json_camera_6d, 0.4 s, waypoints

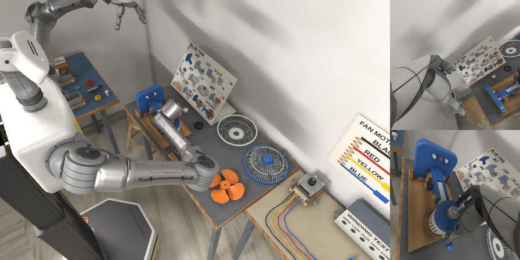R -113 -41 1386, -3 64 76, 8 -76 64, 55, tips 11 3 134, 16 100 135, 7 48 67, -11 46 60. L -290 -477 1220, -1 64 77, -83 43 -37, 104, tips 9 10 133, 25 -112 135, 7 -113 135, -11 -113 131. Base. Camera 1959, 1 -63 -77
{"right": {"position": [-0.113, -0.041, 1.386], "rotation": [-0.996, -0.082, 0.028, 0.081, -0.761, 0.644], "gripper": 0.055, "thumb": [0.011, 0.003, 0.134], "index": [0.016, 0.100, 0.135], "middle": [0.007, 0.048, 0.067], "ring": [-0.011, 0.046, 0.060]}, "left": {"position": [-0.290, -0.477, 1.220], "rotation": [0.561, 0.644, -0.520, -0.828, 0.426, -0.366], "gripper": 0.104, "thumb": [0.009, 0.010, 0.133], "index": [0.025, -0.112, 0.135], "middle": [0.007, -0.113, 0.135], "ring": [-0.011, -0.113, 0.131]}, "base": [0.000, 0.000, 0.000]}

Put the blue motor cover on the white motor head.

{"right": {"position": [-0.110, -0.080, 1.337], "rotation": [-0.995, -0.090, 0.032, 0.089, -0.766, 0.637], "gripper": 0.058, "thumb": [0.011, 0.003, 0.134], "index": [0.016, 0.101, 0.136], "middle": [0.007, 0.047, 0.080], "ring": [-0.011, 0.043, 0.071]}, "left": {"position": [-0.290, -0.477, 1.220], "rotation": [0.561, 0.644, -0.520, -0.828, 0.427, -0.365], "gripper": 0.104, "thumb": [0.009, 0.010, 0.133], "index": [0.025, -0.112, 0.135], "middle": [0.007, -0.113, 0.135], "ring": [-0.011, -0.113, 0.131]}, "base": [0.000, 0.000, 0.000]}
